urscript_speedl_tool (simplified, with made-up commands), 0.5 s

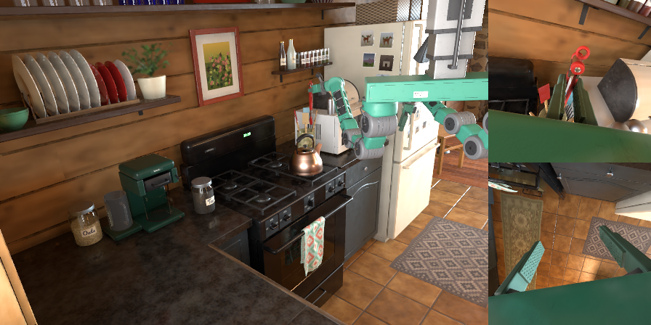R 863 581 1912, -24 97 4, 35 5 93, 104. L 388 376 2181, -47 25 85, 87 1 48, 14. Base. Camera 816, -3 36 93, 100 8 0

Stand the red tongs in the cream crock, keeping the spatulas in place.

right: speedl(in_tool([0.000, 0.000, 0.000, 0.00, 0.00, 0.00]), a=5)
right: rq_move(0)
left: speedl(in_tool([-0.117, -0.010, 0.072, 0.09, 0.07, -0.03]), a=5)
left: rq_move(197)
set_base([0.000, 0.000, 0.000])
